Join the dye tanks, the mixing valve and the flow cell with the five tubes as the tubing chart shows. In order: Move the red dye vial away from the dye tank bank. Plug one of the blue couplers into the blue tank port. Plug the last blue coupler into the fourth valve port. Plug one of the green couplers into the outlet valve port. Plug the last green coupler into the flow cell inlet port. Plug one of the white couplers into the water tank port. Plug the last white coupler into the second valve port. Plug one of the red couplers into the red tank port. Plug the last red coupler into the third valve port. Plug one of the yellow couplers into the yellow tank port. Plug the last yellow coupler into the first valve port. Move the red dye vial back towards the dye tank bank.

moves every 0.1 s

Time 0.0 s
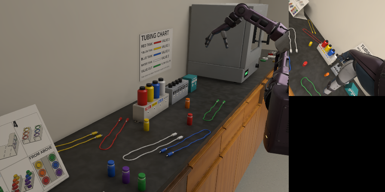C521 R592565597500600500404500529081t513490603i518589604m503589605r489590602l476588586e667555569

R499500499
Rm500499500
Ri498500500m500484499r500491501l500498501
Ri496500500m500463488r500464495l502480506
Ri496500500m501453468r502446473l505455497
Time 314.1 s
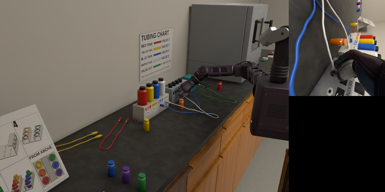C521 R560653655458578547438514423008t514529605i520549605m505548605r491535548l482535543e648604622

R499497501496493494500e485497502
R498498501
R497500501499499498500
R496501502
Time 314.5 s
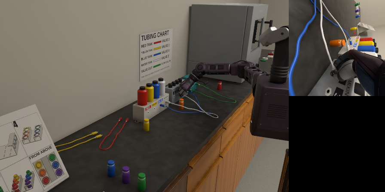C521 R559652655460582541444513419008t514529605i520549605m505548605r491535547l482535543e643603622

R496501503t499515495r500501499
R496501503
hold
hold
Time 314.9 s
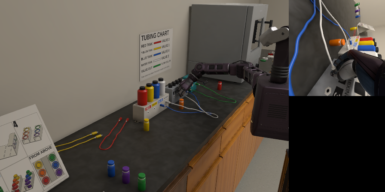C521 R559652656460582541444513418008t514529605i520549605m505548605r491536547l482535543e641603622

hold
Rt499523490i498489496m499488495r500500501
R496501503t502534481i497483492m499483490
R495502504i497482492
R494502505t502534481m499482490r500500499
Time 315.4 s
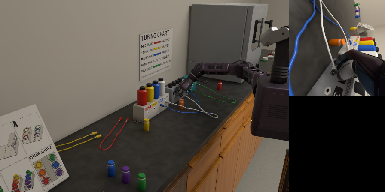C521 R559652656460582541444513418006t514531604i519550605m504549605r492536548l482535543e641603622

R493503506t501532482
R491503507i499480490m500481489
R491504508501501500500
R490504508t502533481i500480491m499482491
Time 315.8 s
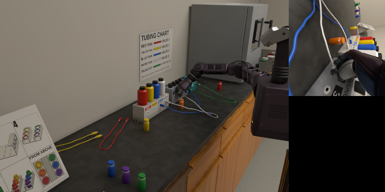C521 R557653657460582541444513418006t516531604i521549605m505549605r492536547l482535543e639604622

hold
R493503504
hold
R494503505
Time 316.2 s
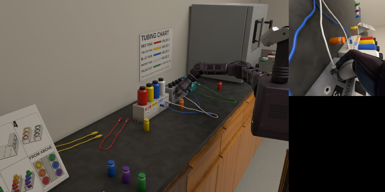C521 R557653657460582541445514418006t517531604i514550605m504548604r492536547l482535543e638604622

R494502506
hold
hold
R494502505
R497501503
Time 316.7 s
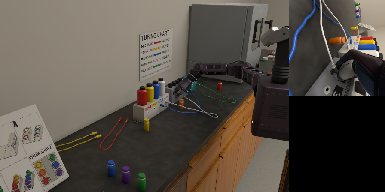C521 R557653657460582541445514418006t517531604i514550605m504548604r492536547l482535543e638604622

R500500501
R501499499
R503498498
R503499498
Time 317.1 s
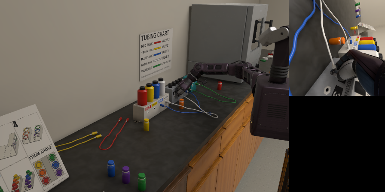C521 R558653657460582541444514418006t516531604i514550605m503548605r492536547l482535543e640603623

R503499498
R503499498
hold
hold
R502499499t501518492i503489496m501491495
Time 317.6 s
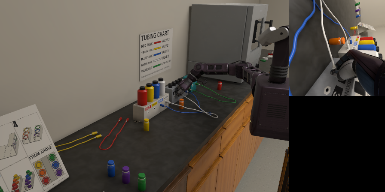C521 R558653657460582541444514418006t516531604i514550605m503548605r492536547l482535543e641603623

Rt501500500i500499500m500499500
Rt500498500i499502500m500502500
Rt500496500i498504500m499504500
Rt499489500i499510500m500511500r500500501l500500501
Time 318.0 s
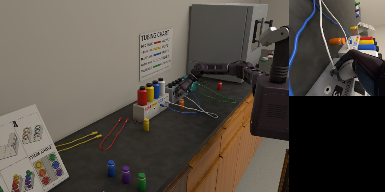C521 R558652657460582541444514418013t516528604i513554606m503552605r492536547l482535543e641603622

R501498498t498488500i502511500m501512500r500497503l501498502
R502490497t497492500i504505499m501508500r500498505l500498504
R505482495i505501499m502503500r500499503l500499503
R506478494i503499500r500500502l500500502
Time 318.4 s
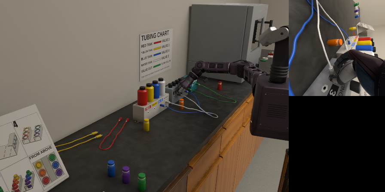C521 R559648656460582541444514419031t513518604i518561605m504561605r492534551l482533546e643603622

R507479494i503499500m501499500r500501503l500501503
R504486496
Rr500501503l500500502
Rr500500502
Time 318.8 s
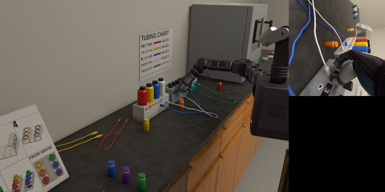C521 R561644655460582542444514419030t513518604i520560605m505560605r492535554l482534549e645601622

hold
R500499499r500499501l500500501
Rt500499501i500502501
Rt500494502i499509502m500493497
Rt499484501i496519501m499482483
Rt500477499i495524499m500477466l501499500
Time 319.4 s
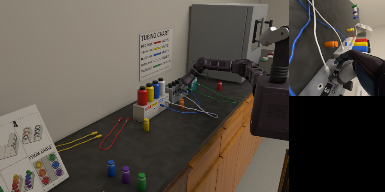C521 R561644655460582541444514419037t513512606i519569607m504552600r492534556l482534550e645601622

Rt500478497i495520497m501484465
Ri496511497m501494478
Rm500500490
Rm500500495
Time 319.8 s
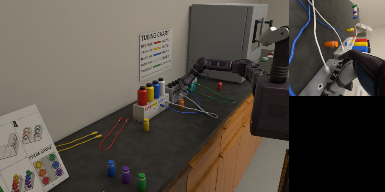C521 R561644655460582541444514419060t513491603i513589604m505537566r492534556l482533550e645601622

Rt500499500
Rt500501501i500499501
R504497495500503500500t500518502i500488502
R510494491500507500500t500517501
